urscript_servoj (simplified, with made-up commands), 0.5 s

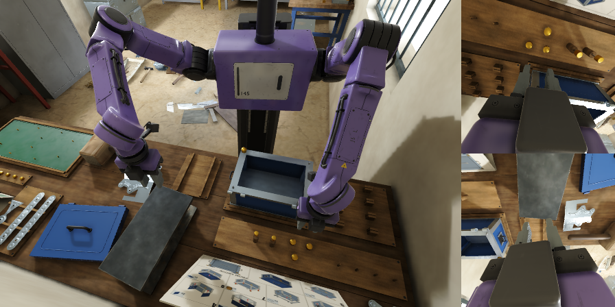R joints 147 41 29 95 -24 -88 52, 520 -301 243, 0 0 -100, -1 -100 0, 33. L joints 133 -3 13 83 7 -60 25, 566 149 125, -1 0 -100, -13 -99 0, 33. Torso joints 718. Base. Camera 815 -25 765, -62 -10 -78, -10 99 -4
right: servoj([2.5701, 0.7088, 0.4991, 1.6666, -0.4271, -1.5398, 0.9143])
right: rq_move(166)
left: servoj([2.3265, -0.0536, 0.2189, 1.4538, 0.1230, -1.0409, 0.4393])
left: rq_move(165)
set_torso([0.718])
set_base([0.000, 0.000, 0.0000])

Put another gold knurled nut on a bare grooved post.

right: servoj([2.5697, 0.7098, 0.4989, 1.6660, -0.4262, -1.5407, 0.9134])
left: servoj([2.1519, -0.1256, 0.2178, 1.3619, 0.0850, -0.9236, 0.4147])
set_base([0.000, 0.000, -0.0003])
